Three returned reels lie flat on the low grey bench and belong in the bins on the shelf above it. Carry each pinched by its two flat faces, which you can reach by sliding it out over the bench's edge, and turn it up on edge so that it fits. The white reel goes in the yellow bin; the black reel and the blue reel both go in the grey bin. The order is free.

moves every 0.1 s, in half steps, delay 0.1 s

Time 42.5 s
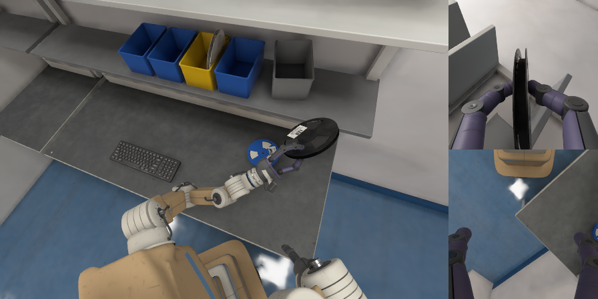C562 R527652240500600500463500593126t500426646i500574647e502585183 L542645324586462533550576458007t500511645i500488646e437706309

L531392511470492496500e636460471
L521390508469490493500e641446453
L507394504469488489500e634438435
L491412504472486484500
L476430509475482479500
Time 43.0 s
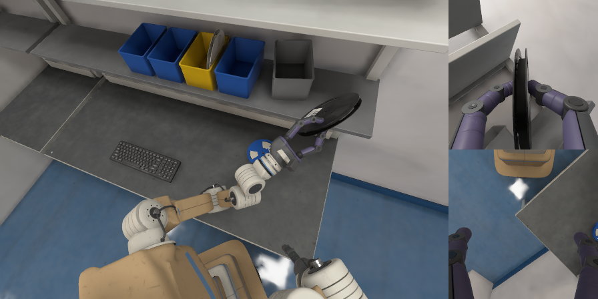C562 R527652240500600500463500593126t500426646i500574647e502585183 L548616328580468550559557442007t500511645i500488646e477692296

L461454514477480475500
L451468520481480473500
L442476524482482471500
L436482525483482469500
L435482524482484468500
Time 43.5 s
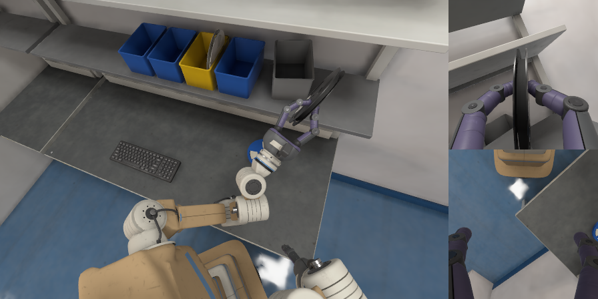C562 R527652240500600500463500593126t500426646i500574647e502585183 L536606334563462568578530444007t500511645i500488646e485687285

L437484524480484472500
L449484531475484479500
L466484542469484486500
L482488538474490494500
L493492517487496499500
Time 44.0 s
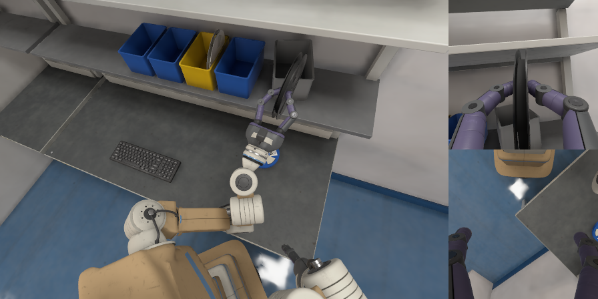C562 R527652240500600500463500593126t500426646i500574647e502585183 L524603344546468583588502452007t500511645i500488646e492676279

hold
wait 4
L499494495
hold
hold
hold
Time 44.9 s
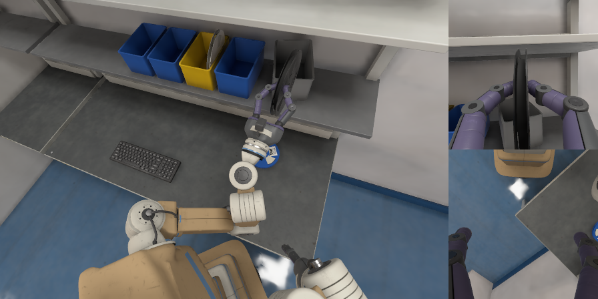C562 R527652240500600500463500593126t500426646i500574647e502585183 L523603345545471585588500453007t500511645i500488646e493674278

L507492523497500501500
L518488548496500502500
L525490564495500504500
L526490566495500504500e499482557
L528490567494500503500e497482556
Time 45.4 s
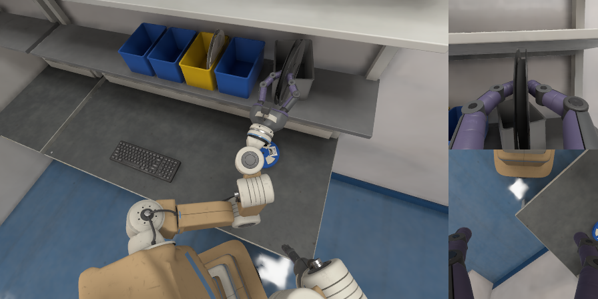C562 R527652240500600500463500593126t500426646i500574647e502585183 L528602355545475586589501454007t500511645i500488646e494672284

L530492571494500503500
L531494574496500502500
L533494575498498503500
L537498575498496503500
L543500572497494501500
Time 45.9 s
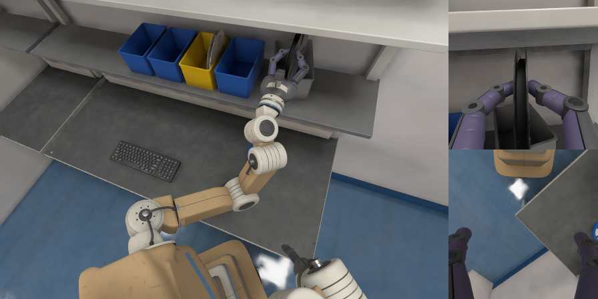C562 R527652240500600500463500593126t500426646i500574647e502585183 L537601378544481588590502456007t500511645i500487646e492665299

L543506565497494501500
L540514558497494501500
L533528550499494502500
L525540540497494501500
L519544534495496501500
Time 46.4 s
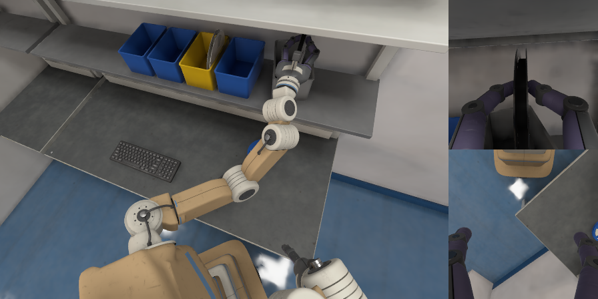C562 R527652240500600500463500593126t500426646i500574647e502585183 L547608393538484591592501461007t500511645i500487646e492659304

L515546530491498504500
L510544522490500506500
L507544516489500507500
L502540508490500506500
L501538503491500504500
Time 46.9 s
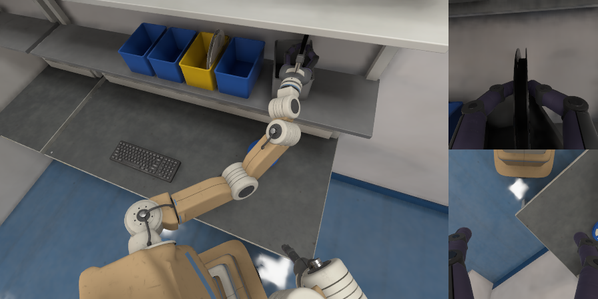C562 R527652240500600500463500593126t500426646i500574647e502585183 L550621400538495592593502462007t500511645i500488646e492659305

L499536497494500503500
L499530497496500502500
L498524496497500501500
L498518496497500501500
L498508496
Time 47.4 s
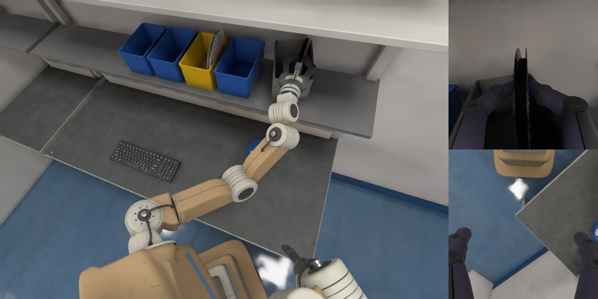C562 R527652240500600500463500593126t500426646i500574647e502585183 L551629400538499593593502462007t500511645i500488646e491662304

hold
L498496496
hold
Lt500480490i500533481
Lt500493497i500512495
Lt500501500i500499500
Lt500503500i500497500
Lt500504500i500496500
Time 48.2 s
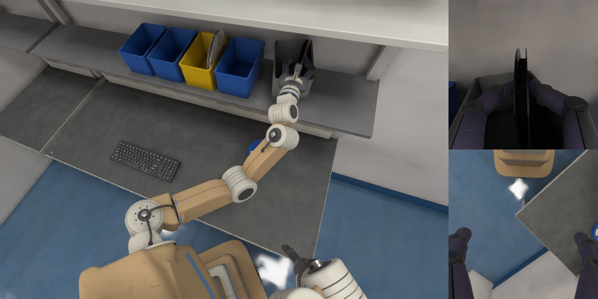C562 R527652240500600500463500593126t500426646i500574647e502585183 L551630400538500593593502462010t500513645i500486646e491662304

Lt500506500i500495500
Lt500506500
hold
Lt500501501
L506496494t500500501
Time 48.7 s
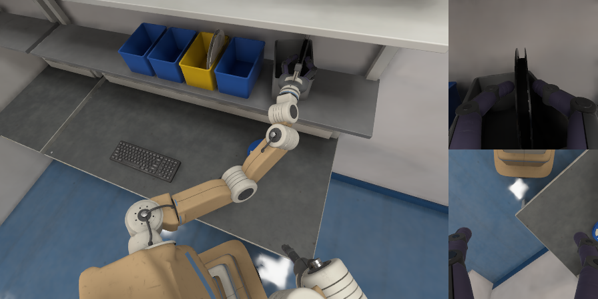C562 R527652240500600500463500593126t500426646i500574647e502585183 L551630400538500593593502462023t500520645i500481647e491662304

L514496492
L519494491
L519492491
L522492490
L520488486t500505500i500495500
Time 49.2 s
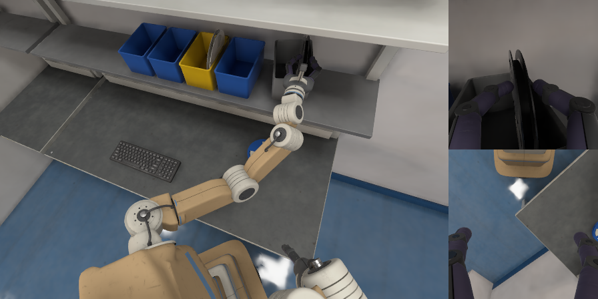C562 R527652240500600500463500593126t500426646i500574647e502585183 L555630399538500593593502462023t500520646i500480647e493658303

L510480476
L496472460
L485470447
L477474440e504520477
L473484428e503530472
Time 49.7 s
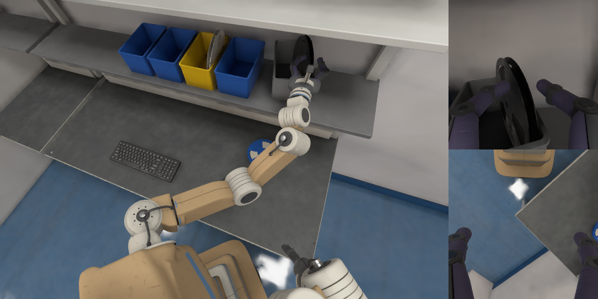C562 R527652240500600500463500593126t500426646i500574647e502585183 L556624391538500592592502462033t500525646i500475647e494659298

L471498420502500501500
L470510413503500502500
L466522408508500502500t500506500i500494500
L463538409508500502500t500518500i500483500
L461552417508502502500t500528500i500472500
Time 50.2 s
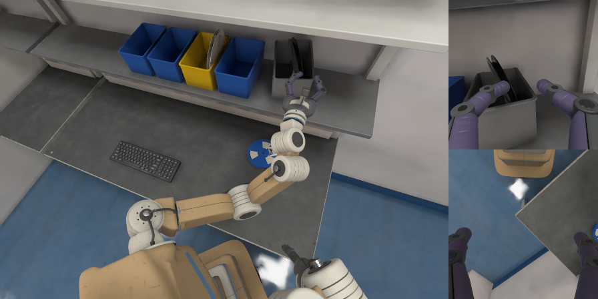C562 R527652240500600500463500593126t500426646i500574647e502585183 L548627369539497592592504461040t500529646i500472647e492674287

L459572436505504503500t500534500i500465500
L455590457505506503500t500533499i500466499
L455598478503506502500t500520499e421594493
L455602490499508502500i500489499
L458604496496510502500t500502500
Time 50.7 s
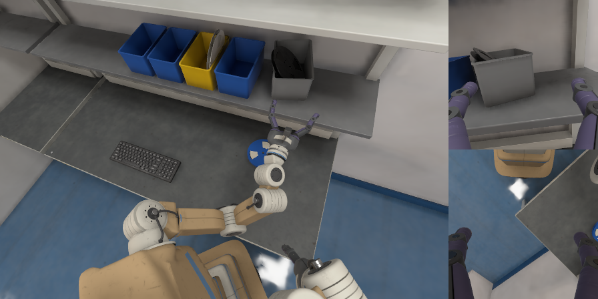C562 R527652240500600500463500593126t500426646i500574647e502585183 L538649357544494589589508456126t500574646i500428647e475697281

L461602500494508503500
L463604504490506506500
L467602504487506506500
L469604505487506506500e422534510
L470604508487506506500
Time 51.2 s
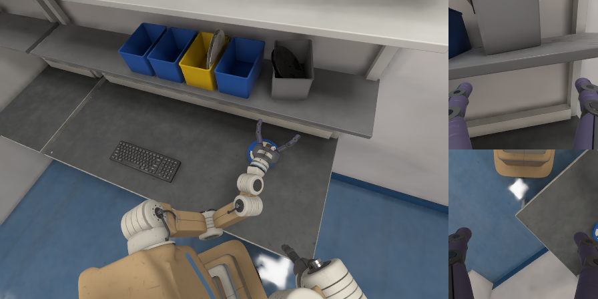C562 R527652240500600500463500593126t500426646i500574647e502585183 L529674358550502586586507450126t500575646i500426647e458709280

L469604510484506507500
L469604510483506509500
L470604508483506509500
L471602511483506509500
L471602511482506508500
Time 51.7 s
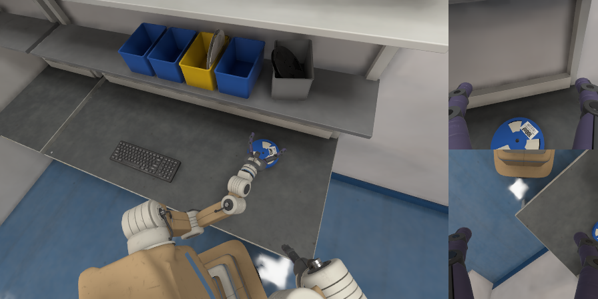C562 R527652240500600500463500593126t500426646i500574647e502585183 L522702361554517582583506444126t500575646i500426647e438714282

L471602511481506509500
L471602513482506510500e454498524
L474602517482506510500
L479598520483506509500
L484596523484506507500
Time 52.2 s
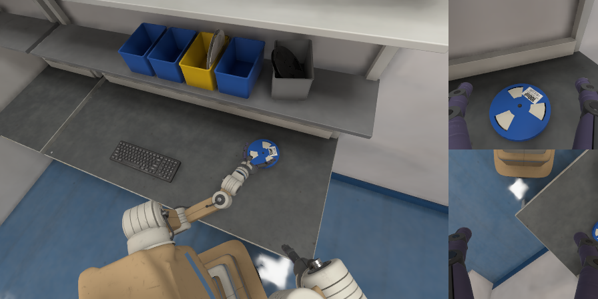C562 R527652240500600500463500593126t500426646i500574647e502585183 L514733365556536575579503439126t500575646i500426647e424714287

L492584525485506505500
L497568524488506505500
L498538515
L500512504496502502500
hold
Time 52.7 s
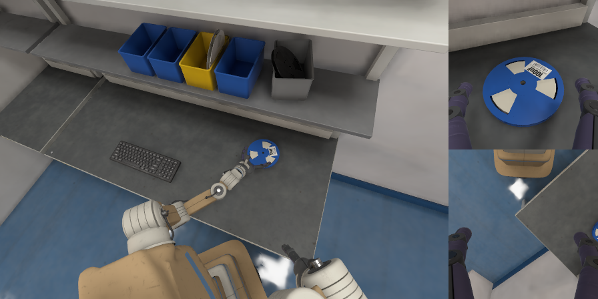C562 R527652240500600500463500593126t500426646i500574647e502585183 L513751371557545569577500436126t500575646i500426647e425714291

L499494497
L502496501
L515506518
L529518533501502498500
L534530541500504500500
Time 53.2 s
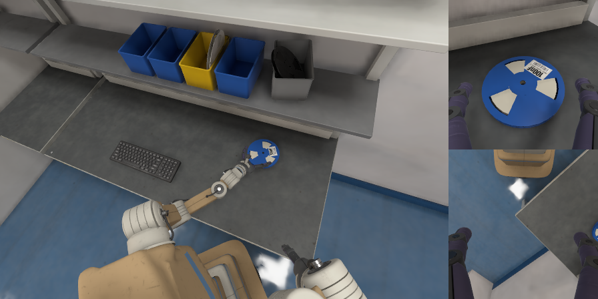C562 R527652240500600500463500593126t500426646i500574647e502585183 L515753373557546568577500436126t500575646i500426647e429713295

L530538536500504500500
L523546528
L517552519500502500500
L510550511
L502540504
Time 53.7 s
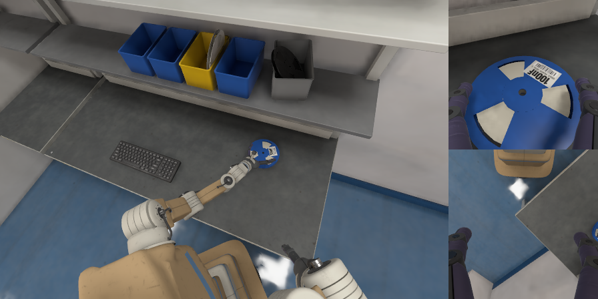C562 R527652240500600500463500593126t500426646i500574647e502585183 L522765382559545567575500434126t500575646i500426647e442709302

L498522496
L494506490
L489506480
L483506469499502502500
L475506455499504502500
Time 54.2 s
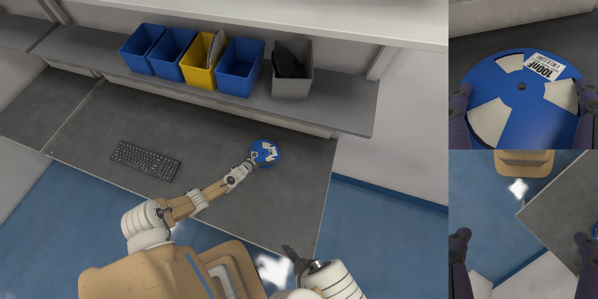C562 R527652240500600500463500593126t500426646i500574647e502585183 L522769381560544567575500434126t500575646i500425646e444708301

L467506441499506502500e444520469
L461506428500508500500i500501500e432520462
L457506419502508501500e429518456
L454506413502508501500t500500499
L452506412500508500500
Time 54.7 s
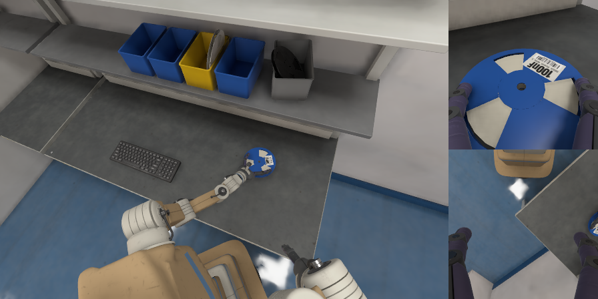C562 R527652240500600500463500593126t500426646i500574647e502585183 L515769367563543565572500430126t500575646i500426646e429713292

L449506410500510500500
L449506410502510501500i500502501
L448506411500508500500
L449506410500508500500
L448506411500508500500t500500501
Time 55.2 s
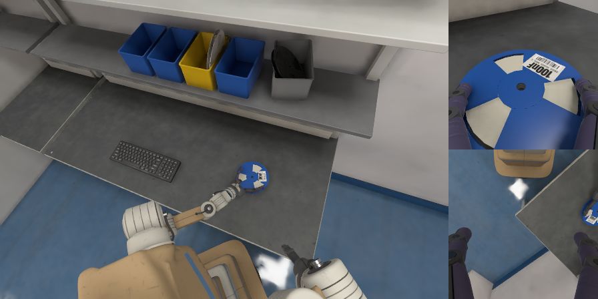C562 R527652240500600500463500593126t500426646i500574647e502585183 L503769345569541560566500425126t500574645i500425646e411714279

L448506411500508500500i500503502
L447506413500510500500
L445506412500510500500
L445506412500508500500i500503501e449472465
L445506412500508500500e453470465
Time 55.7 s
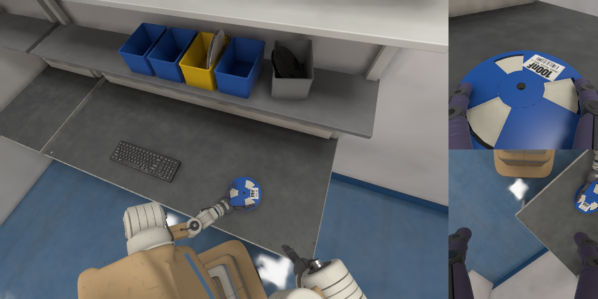C562 R527652240500600500463500593126t500426646i500574647e502585183 L489769321574538555560500420126t500574646i500426647e394707265

L444506414499508502500
L443506415499508502500
L445506419500508500500
L446506422500508500500
L453506430499508502500
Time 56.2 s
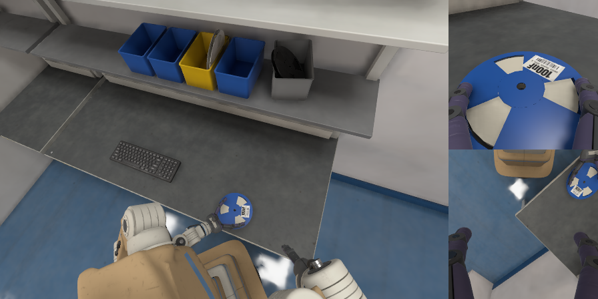C562 R527652240500600500463500593126t500426646i500574647e502585183 L476769301579536551554500416126t500575646i500426647e385699256

L459506439499506502500t500500499
L465506449499506502500i500503500
L470502457
L479488473
L485470482501502503500t500494501i500509501
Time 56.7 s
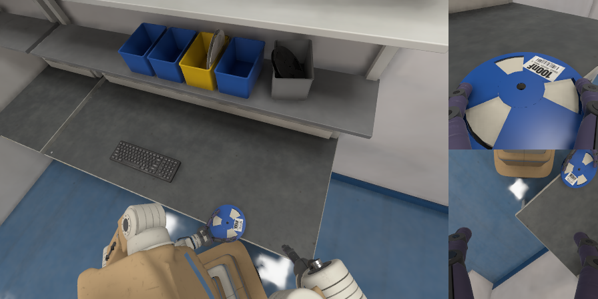C562 R527652240500600500463500593126t500426646i500574647e502585184 L468769289581535547551500414126t500575645i500426646e381695253

L488458481509504501500t500486501i500513500
L487458471521506501500i500512500
L488470465528510500500t500491500i500511500
L489482463534512501500t500494500i500511500
L489492463536514502500t500495500i500511500
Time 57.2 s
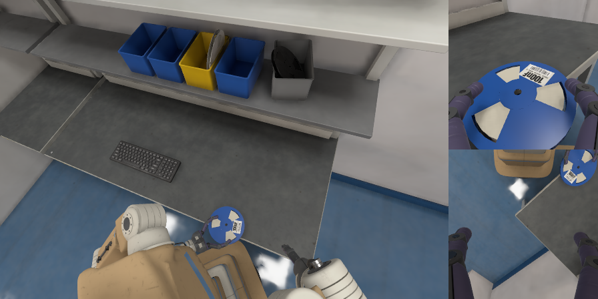C562 R527652240500600500463500593126t500426646i500574647e502585183 L465761283583531547546511412102t500561646i500442647e377689250

L485494466537514501500t500494500i500511500
L484498468536512502500t500493500i500511500
L482500468536512505500t500492500i500511500
L481502470536512505500t500492500i500512500
L479504473535512504500t500492500i500512500
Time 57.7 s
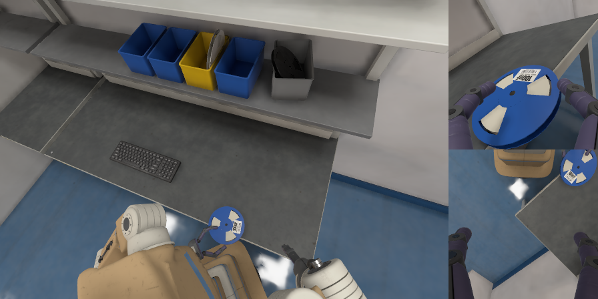C562 R527652240500600500463500593126t500426646i500574647e502585184 L461760274587518545535541416075t500550647i500458647e379691249

L481506477536512505500t500492500i500512500
L482508480535512507500t500492500i500512500
L480510483535512507500t500489500i500506500
L479512488535512507500t500488500i500505500
L481512493535512507500t500487500
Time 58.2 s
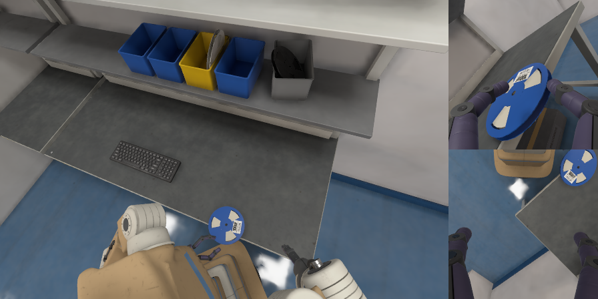C562 R527652240500600500463500593126t500426646i500574647e502585183 L456763268592509539523570432043t500535647i500475647e383695251

L482514494535512507500t500494498i500510497
L483514497535510507500t500484494i500526490
L485514498535510507500t500498500i500498500
L487514502535510507500
L486516504535510507500
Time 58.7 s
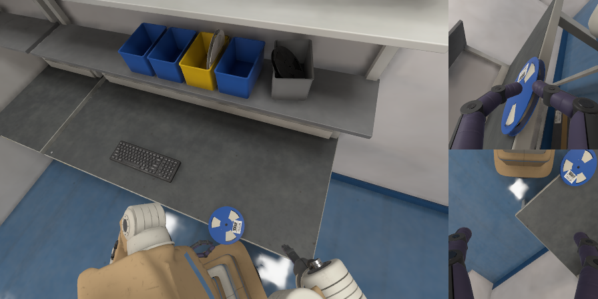C562 R527652240500600500463500593126t500426646i500574647e502585183 L451766267595503532512589456016t500520644i500487644e388700253

L488516505537510508500
L490516508537510508500
L495516513535510507500e535524516
L500514516534508506500e535524519
L512510523529508506500e527518521
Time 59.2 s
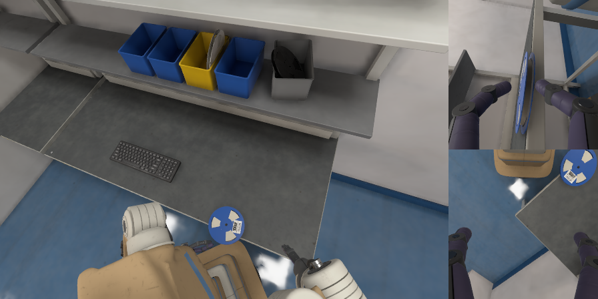C562 R527652240500600500463500593126t500426646i500574647e502585183 L449771269597501524503599484030t500524646i500477646e395705256

L528508528521506503500e519514523
L541504522511502502500e511508516
L548500512e508504510
L545498506e505504508
L539498504e505504508
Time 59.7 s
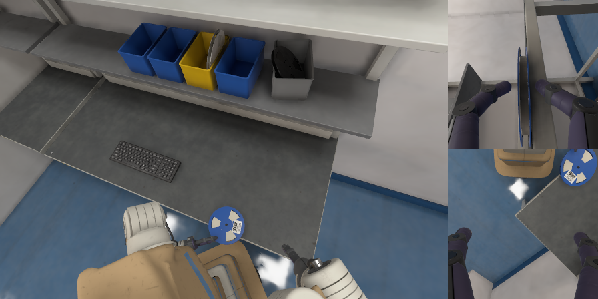C562 R527652240500600500463500593126t500426646i500574647e502585183 L458773275598500520500600500030t500524646i500477646e400709261

L522498502e502502504
Le502500501
hold
L499496497
hold
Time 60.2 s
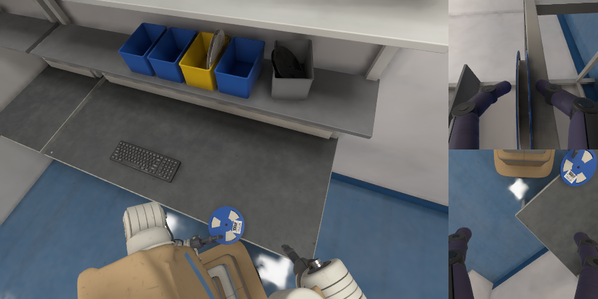C562 R527652240500600500463500593126t500426646i500574647e502585183 L463773275598500520500600500030t500524646i500477646e400709261

hold
hold
hold
L500500500
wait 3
L498498499t500495500i500504500
hold
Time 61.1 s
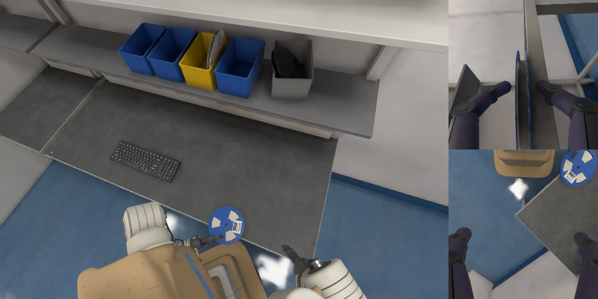C562 R527652240500600500463500593126t500426646i500574647e502585183 L463773276598500520500600499030t500524646i500477646e400709262

Lt500495500i500504500
Lt500495500i500504500
Lt500495500i500504500
Lt500495500i500504500
Lt500495500i500504500
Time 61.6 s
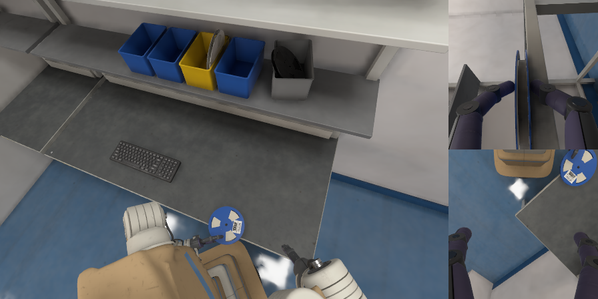C562 R527652240500600500463500593126t500426646i500574647e502585183 L463773276598500520500600499015t500515646i500483646e401709262

Lt500497500i500504500
Lt500500499i500501500
Lt500488494i500516493
Lt500477488i500530483
Lt500470482i500540473
L500488500502502501500i500539474
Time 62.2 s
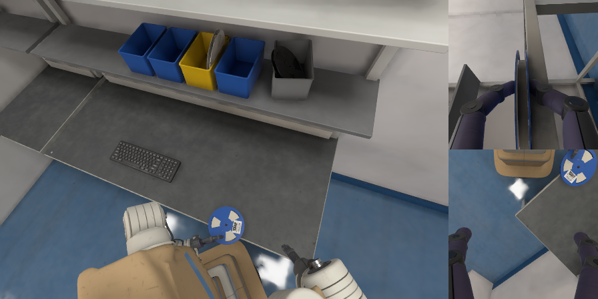C562 R527652240500600500463500593126t500426646i500574647e502585183 L463773276598500520500600499007t500511645i500487646e401709262

L502472504t500472483
L503458506t500473484
L502448508
L501454505
L500474500
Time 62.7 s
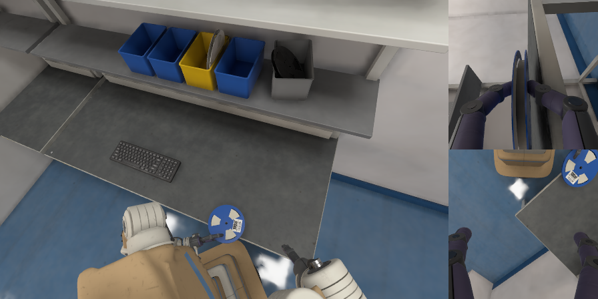C562 R527652240500600500463500593126t500426646i500574647e502585183 L463765277598501520499600500007t500510645i500487646e388704269

hold
hold
hold
R498494496 L500492500
R497482498e497484501 L500480500e498484496
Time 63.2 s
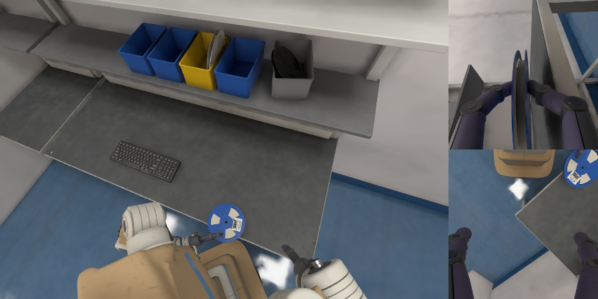C562 R527652240500600500463500593126t500426646i500574647e503585183 L463763277598501520499600500007t500510645i500487646e388704269

R498464496e497468501 L499464497501500498500e495464492
R499450497e495456501 L499450497e487448495
R499442497e491456504 L499442497e478442501
R499444497e494456503 L500444500e483446502
R499452497e497458501 L498452499e492452498
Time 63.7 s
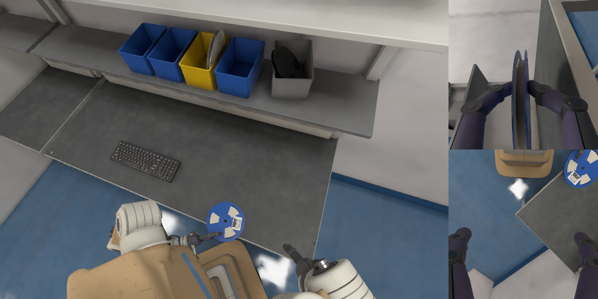C562 R526641240500600500463500593126t500426646i500574647e501574184 L464752277598500520500600500007t500510645i500487646e384691269

R499458497e499460502 L498456499e494454494
R499456497e499458502 L498454499e494452494
R499462497e504458500 L499460497e501456491
R499474497e507466500 L499472497e506468490
hold
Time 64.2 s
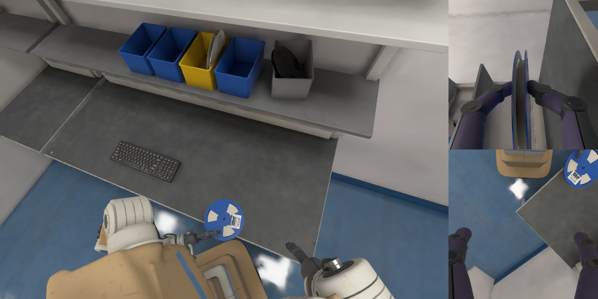C562 R527630240500600500463500593126t500426646i500574647e501564184 L463742278598500520500600500007t500510645i500487646e383680267

hold
hold
Lt500474485i500540473
hold
L502486497503500499500
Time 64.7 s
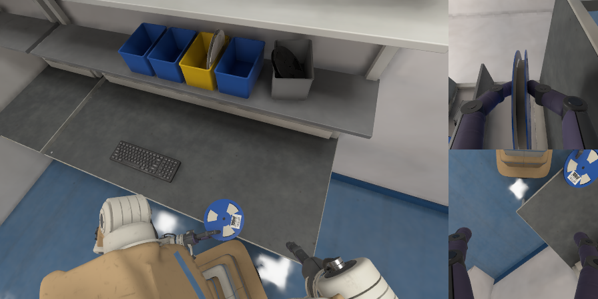C562 R527630240500600500463500593126t500426646i500574647e501564184 L463741278598500520500600500007t500510645i500487646e383679267

L513460494508502495500
L526436492514504492500
L532420493515504490500
L532408498513504489500
L531398502512504488500
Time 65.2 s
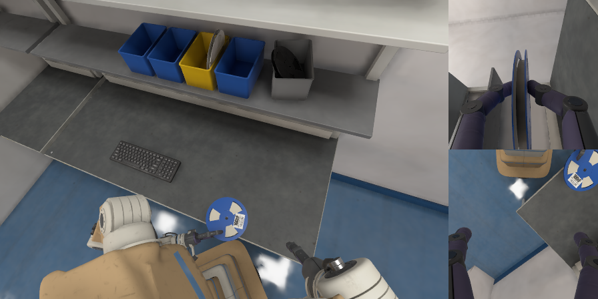C562 R527630240500600500463500593126t500426646i500574647e501564184 L469728277598493517505600509007t500510645i500487646e377675273

L530394508512504488500
L530394516510502487500
L530394524508502486500
L527392537506502485500
L521398547502500485500
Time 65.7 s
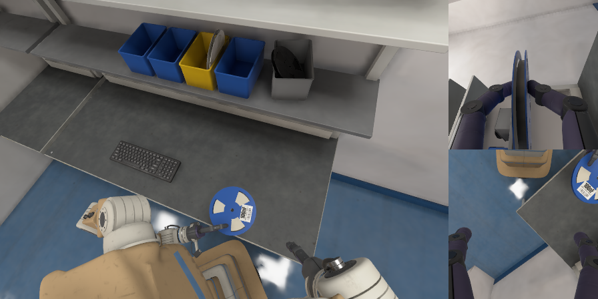C562 R527630240500600500463500593126t500426646i500574647e501564184 L477701281598483514515598516007t500510645i500487646e371667287

L519404558498500483500
L519408562495500481500
L515412565493498480500
L515410569490496478500
L515412569488496477500e511496529
